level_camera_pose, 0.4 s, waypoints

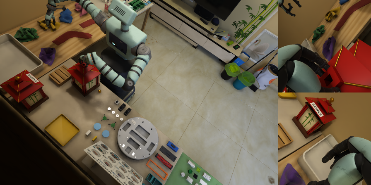R -474 970 1079, 0 100 0, -43 0 -90, 27, tips 13 12 104, 13 67 105, 5 37 62. L -193 1031 796, -9 100 0, 74 7 -66, 31, tips 13 -15 103, 18 -59 106, 1 -59 108. Base. Camera 1320, 19 85 50, 98 -22 0
R381742520500600500457500410027t500500500i500500500m500500500 L452758449491600500574507434031t500500500i500500500m500500500 B500500500

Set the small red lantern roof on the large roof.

R381743520500600500457500410026m499500500 L452760449491600500574507434017t500484496i500507498m501507498 B499500500
